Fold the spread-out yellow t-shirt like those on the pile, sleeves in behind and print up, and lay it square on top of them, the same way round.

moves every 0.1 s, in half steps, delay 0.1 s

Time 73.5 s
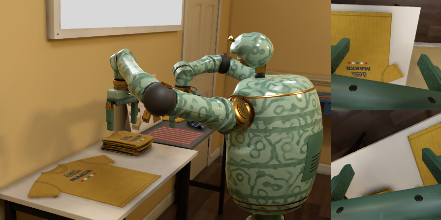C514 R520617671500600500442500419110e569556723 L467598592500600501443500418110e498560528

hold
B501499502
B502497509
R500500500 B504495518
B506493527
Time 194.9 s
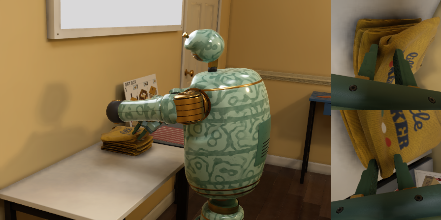C514 R487648754443582509424444534026e579591785 L473646720455582536425443534026e458598640

R520482493490500476500 L519482491489500478500
R521480491491500475504 L521478491488500476504
R521476491491500475500 L519476491489498474500
R521472491488500476508 L520472489489498474509
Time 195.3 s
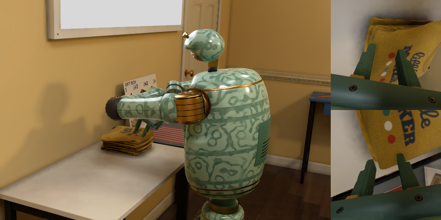C514 R491644752458591503416460538034e577588785 L477642719469591529416460537034e458595639

R521464491488500476500 L522464489488500476500
R521460491490500476506 L521460491489500478506
R519466491495494481500 L515466491492494484500
R515474491500490489508 L509474489495488491507
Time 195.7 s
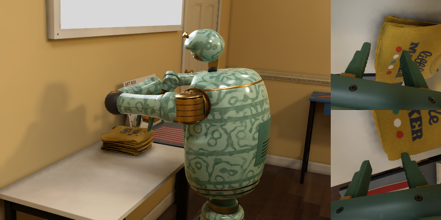C514 R496636750475597495411479540048e574583785 L481634717486597521411478539049e457589640

R514478493502488494500 L509478484496486494500
R516476494505486493508 L509476478496486494509
R517476490505484493500 L508476471493484495500
R518478488503482493509 L504478465493482495509
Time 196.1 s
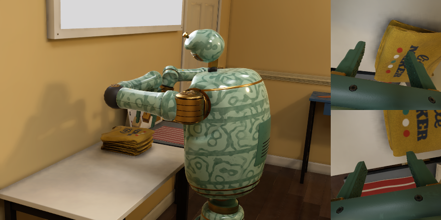C514 R499631748481598495406483530064e573580785 L483629713489598517406484530065e456583639

R522478489504482491500 L504478458494482493500
R522480488504484491510e494476498 L504478450494482493510
R523480486506482492500e494476498 L500480442494480493500
R524482484505482493508e496486498 L498484436492480492508
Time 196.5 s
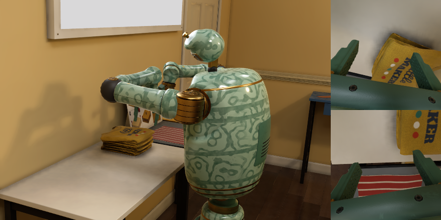C514 R503626746487599496402488516083e572577785 L483625703491599511402490517084e454576634

R524486484503484493500 L496488431492482492500
R523488486503484493508 L495490429494484493507
R524490484503484493500 L494492426494484493500e483488441
R523490486503486493505 L494492426493484495506e486488440
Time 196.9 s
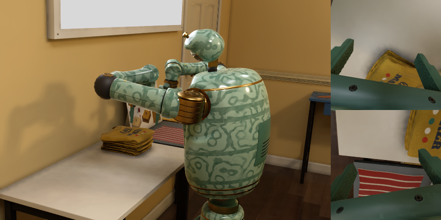C514 R509623742493600497400493503099e571574785 L482622688495600506400495504099e450570623

R522492488503488493500 L494494430493486495500e487492438
R520494489502488494504 L494496435495488496504
R515496489502490494500 L493498443495490496500
R513498490502492496500 L494500452497492497500
